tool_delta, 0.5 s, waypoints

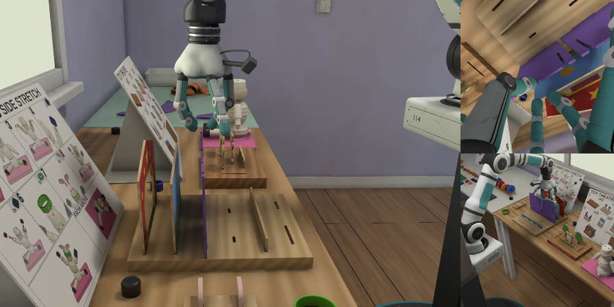R -49 203 852, -1 100 1, -100 -1 -7, 24, tips 0 -16 146, 112 -36 129, 13 18 147, -13 18 147, -112 -36 129. Base. Camera 399, 1 30 96, 100 -2 0

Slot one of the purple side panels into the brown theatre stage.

R503502505499501500499t500500500i500500500m500500500r500500500l500500500 B500500500
